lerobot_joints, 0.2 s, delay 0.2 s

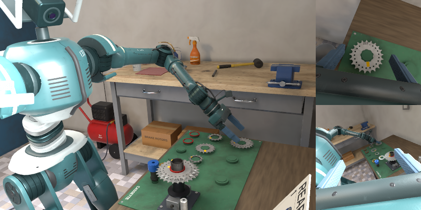R joints 13 43 53 128 -48 98 -13, 266 -289 389, 32 93 -19, 94 -34 -6, 110. L joints 73 68 -99 104 27 -42 -105, 556 364 50, 73 6 -68, 9 -100 0, 99. Torso joints 432. Base. Camera 792 -633 536, -47 82 -33, 88 48 -7
{"right_j1.pos": 12.7, "right_j2.pos": 42.6, "right_j3.pos": 52.8, "right_j4.pos": 128.1, "right_j5.pos": -47.9, "right_j6.pos": 98.0, "right_j7.pos": -12.5, "right_grip.pos": 100, "left_j1.pos": 72.7, "left_j2.pos": 67.9, "left_j3.pos": -99.1, "left_j4.pos": 103.7, "left_j5.pos": 26.6, "left_j6.pos": -41.5, "left_j7.pos": -104.8, "left_grip.pos": 90, "t1.pos": 432.5, "forward.pos": 0.0, "left.pos": 0.0, "turn_left.pos": 0.0}

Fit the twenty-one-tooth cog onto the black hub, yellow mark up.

{"right_j1.pos": 12.7, "right_j2.pos": 42.6, "right_j3.pos": 52.9, "right_j4.pos": 128.1, "right_j5.pos": -47.9, "right_j6.pos": 98.0, "right_j7.pos": -12.5, "right_grip.pos": 100, "left_j1.pos": 70.7, "left_j2.pos": 65.6, "left_j3.pos": -99.0, "left_j4.pos": 100.4, "left_j5.pos": 24.2, "left_j6.pos": -40.1, "left_j7.pos": -103.1, "left_grip.pos": 90, "t1.pos": 432.5, "forward.pos": -0.2, "left.pos": 0.1, "turn_left.pos": 0.0}
